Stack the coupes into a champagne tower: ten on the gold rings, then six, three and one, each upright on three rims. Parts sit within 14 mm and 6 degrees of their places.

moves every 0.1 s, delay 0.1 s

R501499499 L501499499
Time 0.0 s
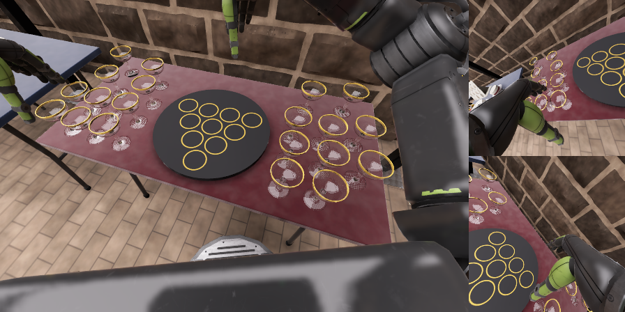C557 R501556372500600500494500600096t515488623i521606624m504606625r487607622l472604602e568537318 L405563326500600499507499400096t515512623i521394624m504394625r487393622l472396602e369558252 E495557

B500503497
B501511490
B502521481
B502532472
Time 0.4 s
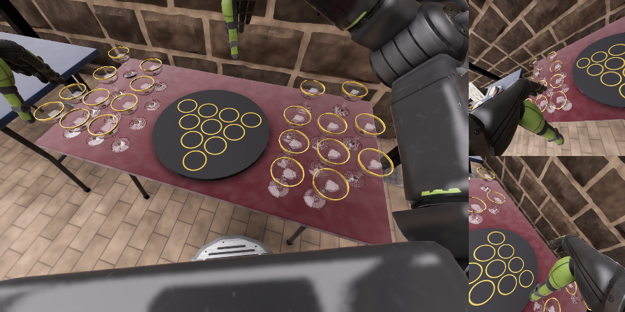C557 R500556372500600500494500600096t515488623i521606624m504606625r487607622l472604602e567536319 L404563326500600499507499400096t515512623i521394624m504394625r487393622l472396602e368558251 E495557

B503541464
B504548458
B505552454
B506555451
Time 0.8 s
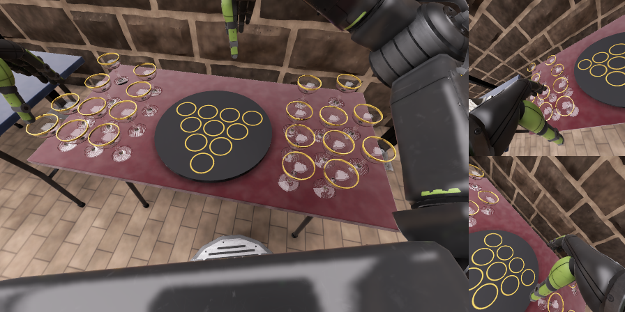C557 R500556372500600500493500600096t515488623i521606624m504606625r487607622l472604602e569536320 L404563326500600499507499400096t515512623i521394624m504394625r487393622l472396602e371558250 E495557

B506556449
B505555450
L502498499 B505552454
B505547458
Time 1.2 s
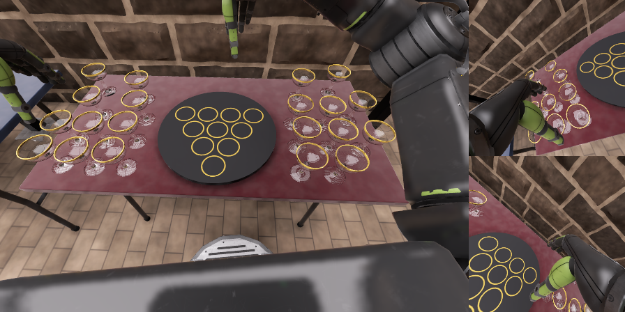C557 R501557372500600500493500600096t515488623i521606624m504606625r487607622l472604602e568537318 L404563326501600499507499400096t515512623i521394624m504394625r487393622l472396602e369558252 E495557

B504539464
B502530473
B501521481
B501511490
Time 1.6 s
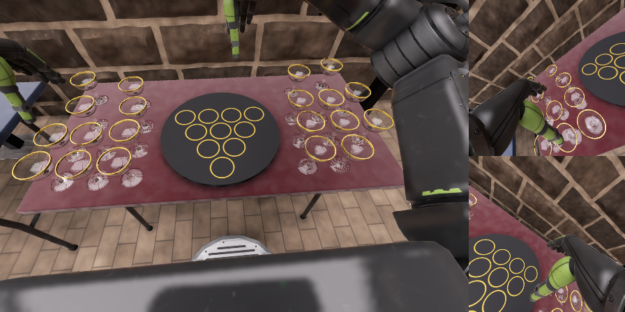C557 R502557372500600500494500600096t515488623i521606624m504606625r487607622l472604602e570537318 L405563326501600499507499400096t515512623i521394624m504394625r487393622l472396602e371558252 E495557

hold
hold
hold
hold
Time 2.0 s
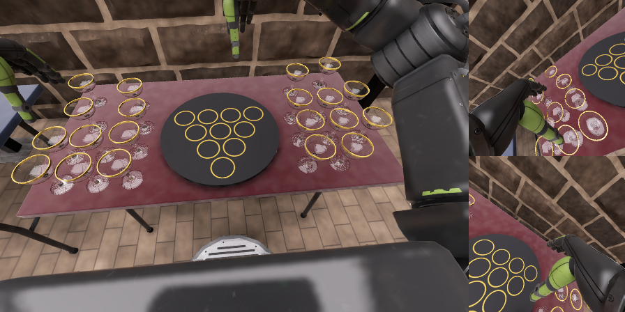C557 R501556372500600500494500600096t515488623i521606624m504606625r487607622l472604602e568537318 L405563326500600499507499400096t515512623i521394624m504394625r487393622l472396602e369558253 E495557

hold
hold
hold
hold
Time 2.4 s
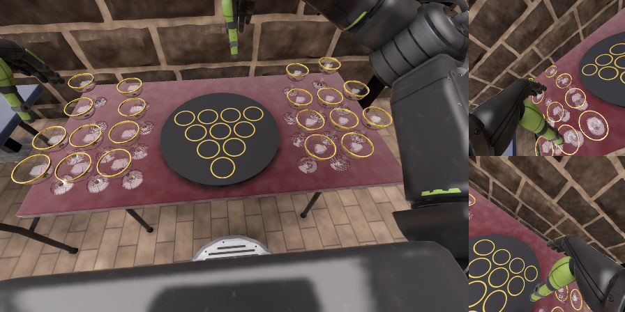C557 R501556372500600500493500600096t515488623i521606624m504606625r487607622l472604602e568536318 L404563326501600499507499400096t515512623i521394624m504394625r487393622l472396602e369558252 E495557

R501499499 E501498
E508485
E516468
E520461
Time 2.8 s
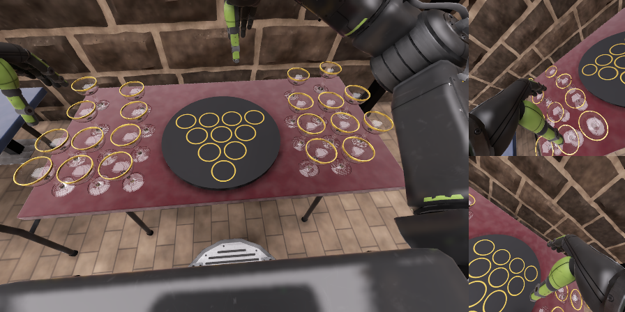C555 R503557371500600500495500600096t515488623i521606624m504606625r487607622l472604602e569537317 L406563327500600499505499400096t515512623i521394624m504394625r487393622l472396602e369559254 E496555

E515470
hold
hold
hold
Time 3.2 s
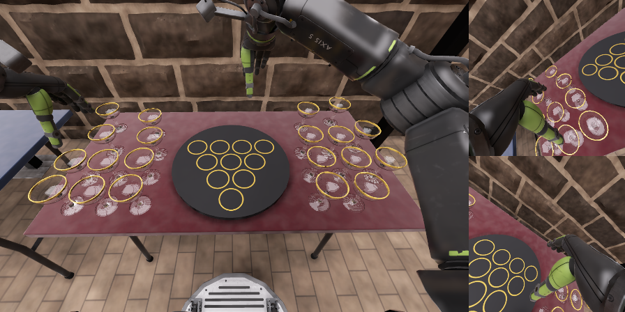C548 R511559370500600500501500600096t515488623i521606624m504606625r487607622l472604602e574539311 L412566331500600499499499400096t515512623i521394624m504394625r487393622l472396602e371561260 E500548

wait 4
Lr500502500
Li501500500m501500500r500520501l501508504
Li502500500r501552487l503537506
Lm502500500r502563458l507561486
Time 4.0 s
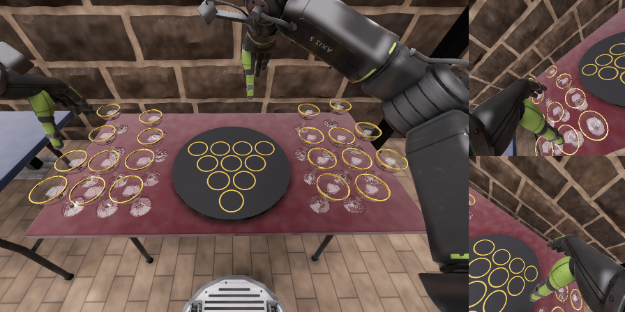C548 R512559369500600500501500600096t515488623i521606624m504606625r487607622l472604602e574539311 L412566331500600499499499400096t515512623i522394624m504394625r488405623l472400605e371561260 E500548

Li502500500r502543447l506555457
Lr502515459l505527453
Lr501502485
Lr500500498l500499491
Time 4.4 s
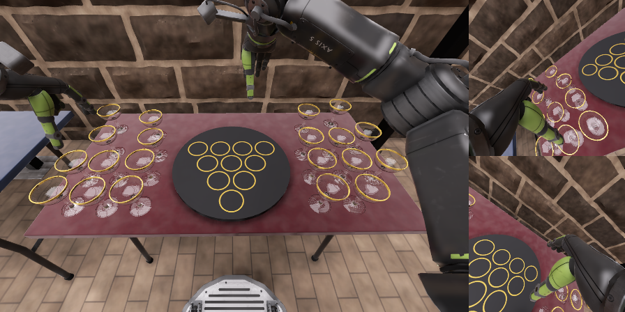C548 R512559369500600500501500600096t515488623i521606624m504606625r487607622l472604602e574539311 L412566331500600499499499400096t515512623i524395624m506394625r490460569l479462565e371561260 E500548

Lr500500498
Rr500499500 Lr500499497l500500498
Ri501500500m501500500r500480501l501492504 Lr500500498l500500499
Ri502500500m502500500r501448487l503463506 Lr500500499
Rr502437457l507439486 Lr500500499
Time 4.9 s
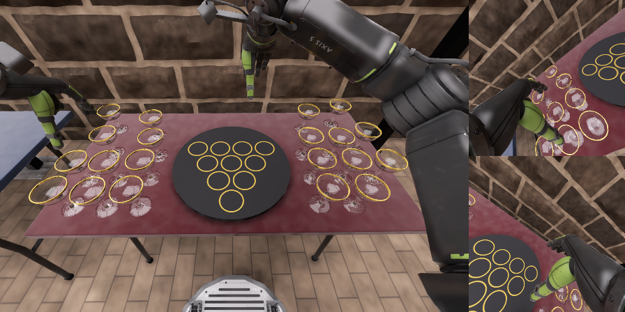C548 R512559369500600500501500600096t515488623i521606624m504606625r487602622l472603603e574539311 L412566331500600499499499400096t515512623i524395624m506394625r490460567l479461560e371561260 E500548

Ri502500500r502457447l507445457
Rr502485460l504472453
Rr501498486l501496471
Rr500500498l500501493
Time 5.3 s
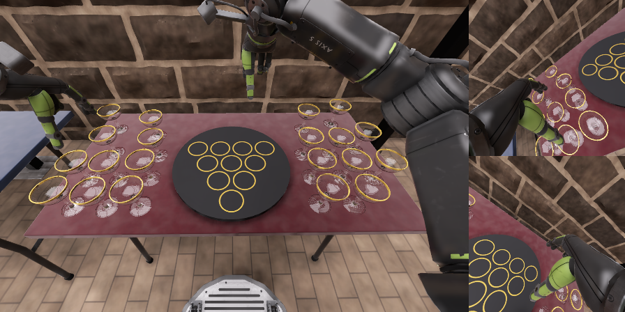C548 R512559369500600500501500600096t515488623i524605624m506606625r490540572l479538570e574539311 L412566331500600499499499400096t515512623i524395624m506394625r490460566l479461560e371561260 E500548

Rr500500498l501500498
R501499498500500501500r500500498l500500498
R499501497499499503500r500500498l500500498
R495503496497499506500r500500498
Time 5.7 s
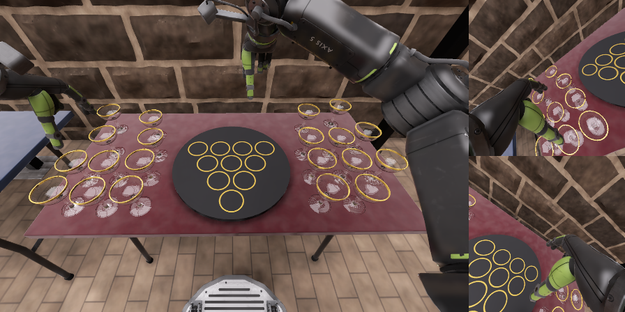C548 R511559369499600500501500600096t515488623i524605624m506606625r490540568l479539560e575539310 L412566331500600499499499400096t515512623i524395624m506394625r490460566l479461560e371561260 E500548

R492505494496498509500
R489506492494498512500e505508500
R487506490492498515500e507507499
R485506488491498518500e508510499
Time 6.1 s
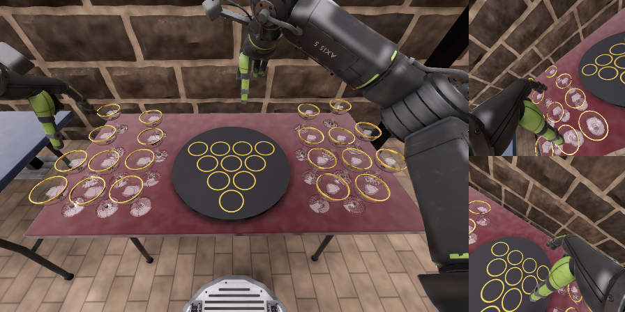C548 R506562366484598492498508600096t515488623i524605624m506606625r490540567l479539560e576543311 L412566331500600499499499400096t515512623i524395624m506394625r490460566l479461560e371561260 E500548

R484504486490498521500e509515499
R482500484487499524500e509518499
R482495482485500526500e510519498
R483490481484500529500e513519497
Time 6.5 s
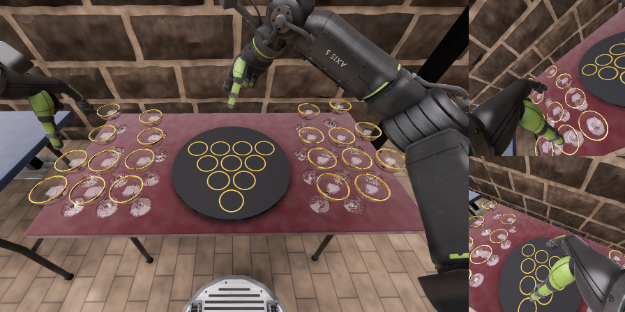C548 R497563360453585475491523597096t515488623i524605624m506606625r490540567l479539560e580549310 L412566331500600499499499400096t515512623i524395624m506394625r490460566l479461560e371561260 E500548

R485485481482501532500e514522495
R489477482479502534500e514523494
R495470484477503535500e515524492
R502464487474505536500e516525490
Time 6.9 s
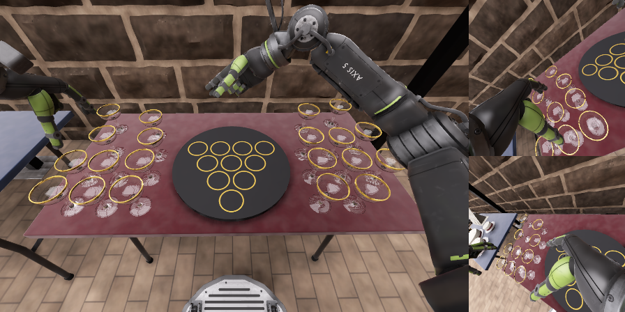C548 R489554351420543458476542588096t515488623i524605624m506606625r490540567l479539560e586558308 L412566331500600499499499400096t515512623i524395624m506394625r490460566l479461560e371561260 E500548

R509459492472505537500e516523489
R517457497470505537500e515523488
R524455502467505537500e514523487
R530456506464503538500e513523486
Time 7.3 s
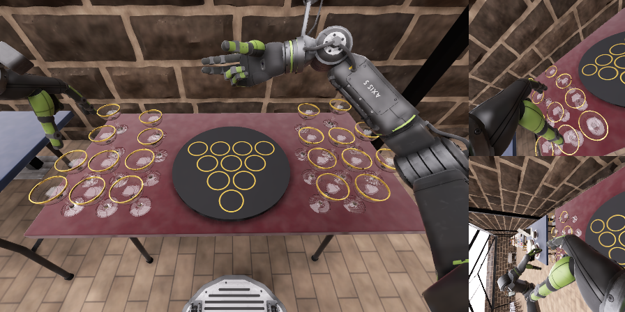C548 R493533349411474462454557568096t515488623i524605624m506606625r490540567l479539560e594568303 L412566331500600499499499400096t515512623i524395624m506394625r490460566l479461560e370561260 E500548

R534460511462502537500e511521487
R538466516459500537500e509519488
R538474519458498536500e506518489
R537484523456496535500e504517490
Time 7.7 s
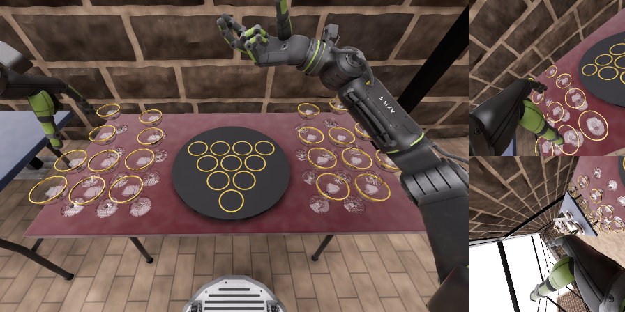C548 R510515357443418498423553535096t515488623i524605624m506606625r490540567l479539560e599576297 L412566331500600499499499400096t515512623i524395624m506394625r490460566l479461560e370561260 E500548

R533495524454493534500e503515491
R528507525453491533500e502514492
R524518525452490532500e501514492
R521529524452489531500
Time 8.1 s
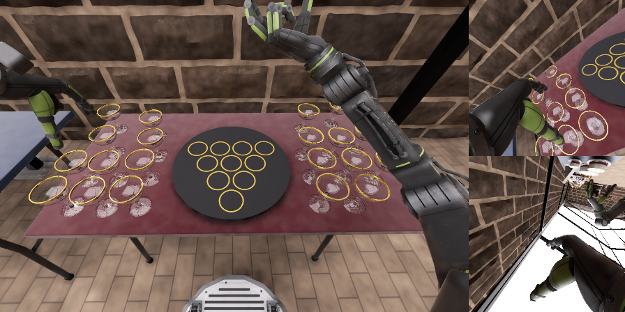C548 R525515370485419556401517499096t515488623i524605624m506606625r490540567l479539560e601583293 L412566331500600499499499400096t515512623i524395624m506394625r490460566l479461560e370561260 E500548

R519537520452490529500
R519545514451492527500e508510487
R522551507452494525500e510511484
R525556500453496523500e514509480
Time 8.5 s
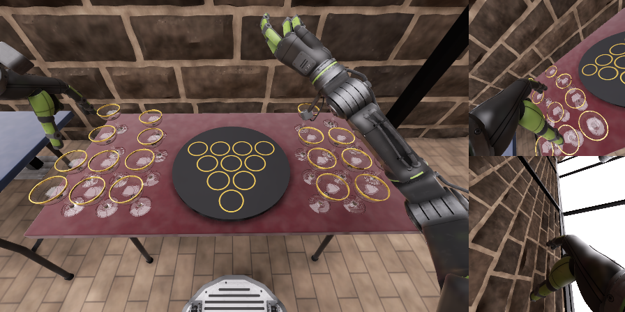C548 R534535380499476597406467491096t515488623i524605624m506606625r490540566l479539560e603588288 L412566331500600499499499400096t515512623i524395624m506394625r490460566l479461560e370561260 E500548

R530556492454499520500e518505477
R533555482455501517500e521501474
R534551473457503514500e523497472
R534545466461504510500e523493472
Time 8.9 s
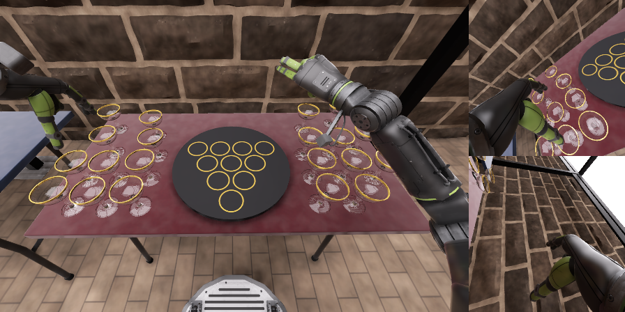C548 R547563375496543590420444523096t515488623i524605624m506606625r490540566l479539560e611590277 L412566331500600499499499400096t515512623i524395624m506394625r490460566l479461560e370561260 E500548

R532539461464505507500e523490472 L500499499
R529533458467505505500e520488473
R526526456469505503500e518486475
R523521456472505501500e516484478
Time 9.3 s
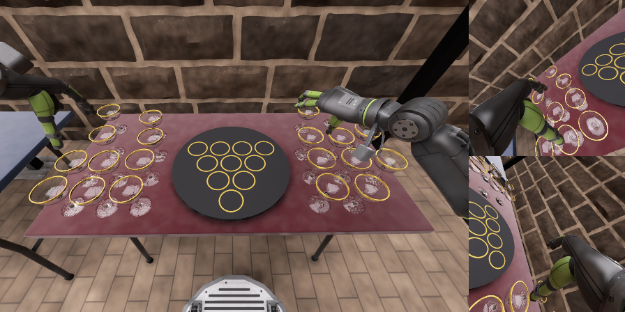C548 R561581356494583556429457556096t515488623i524605624m506606625r490540566l479539560e621587265 L412566331500600499499499400096t515512623i524395624m506394625r490460566l479461560e370561261 E500548

R519516458475504500500e513485482
R515512460478504499500e511485484
R513509464481503498500e509486486
R511506468483502498500e507487489
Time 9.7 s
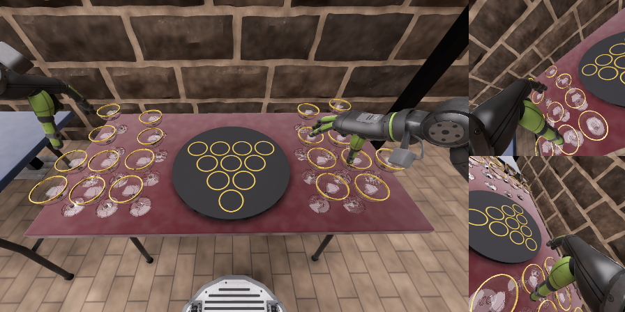C548 R568589336496597523434480572096t515488623i524605624m506606625r490540566l479539560e627580255 L412566331500600499499499400096t515512623i524395624m506394625r490460566l479461560e370561261 E500548

R509504473486502498500e505489492
R507503477489502498500e504492493
R505502483492501498500
R503500489494500499500
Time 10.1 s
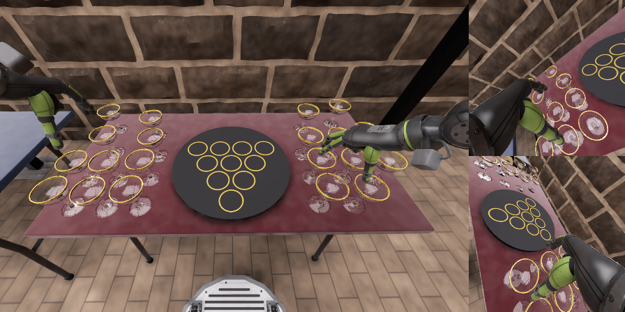C548 R572591324499600504436496576096t515488623i524605624m506606625r490540566l479539560e630575251 L412566331500600499499499400096t515512623i524395624m506394625r490460566l479461560e370561261 E500548

R501499495
R501500498499500500500
hold
R500499500
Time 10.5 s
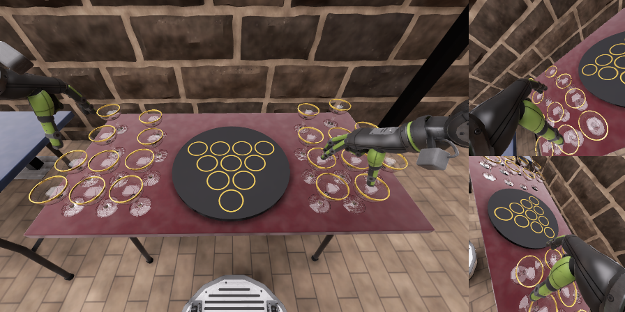C548 R572591322500600500436500576096t515488623i524605624m506606625r490540566l479539560e630573250 L412566331500600499499499400096t515512623i524395624m506394625r490460566l479461560e370561261 E500548

hold
R500503500
R500511501
R500519501
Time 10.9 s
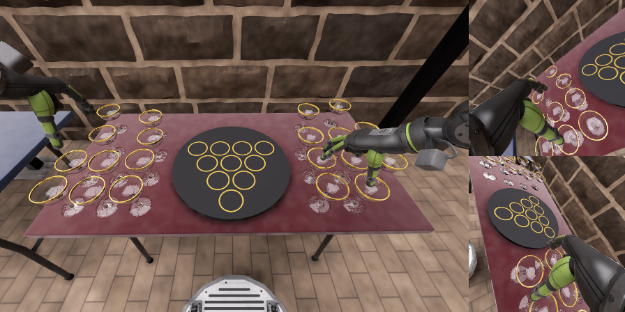C548 R572593322500600500436500576096t515488623i524605624m506606625r490540566l479539560e630574249 L412566331500600499499499400096t515512623i524395624m506394625r490460566l479461560e370561261 E500548

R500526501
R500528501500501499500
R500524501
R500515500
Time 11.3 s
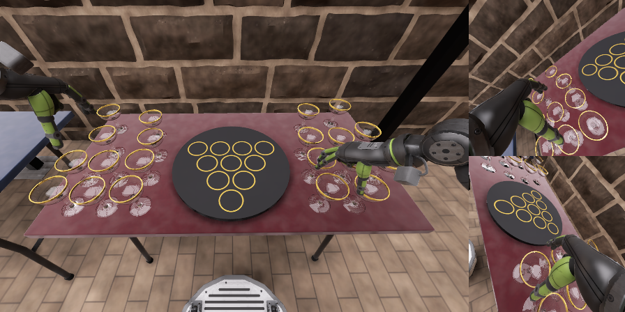C548 R572603323500600500436501577096t515488623i524605624m506606625r490540566l479539560e630576247 L412566331500600499499499400096t515512623i524395624m506394625r490460566l479461560e370561261 E500548

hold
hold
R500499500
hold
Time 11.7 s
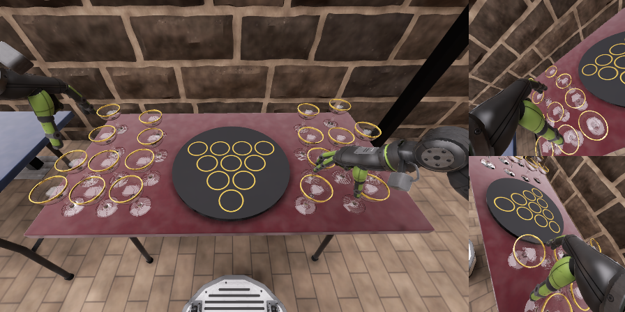C548 R572607323501600500436501577096t515488623i524605624m506606625r490540566l479539560e630577245 L412566331500600499499499400096t515512623i524395624m506394625r490460566l479461560e370561261 E500548

R496500499
R485501498500503500500
R476501497500505500500
R473500497501505500500
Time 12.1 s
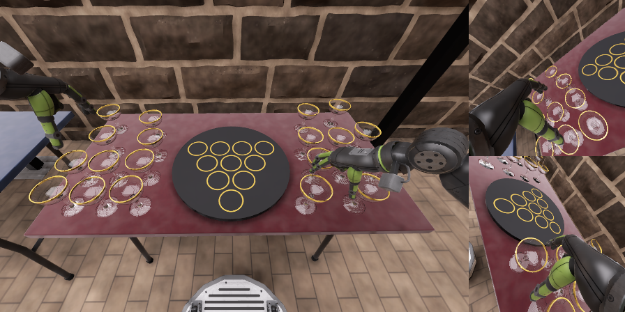C548 R568607322501600500438501579096t515488623i524605624m506606625r490540566l479539560e629579247 L412566331500600499499499400096t515512623i524395624m506394625r490460566l479461560e370561261 E500548

R477502497501504500500
R488507498500502501500
R497511499
R500513499
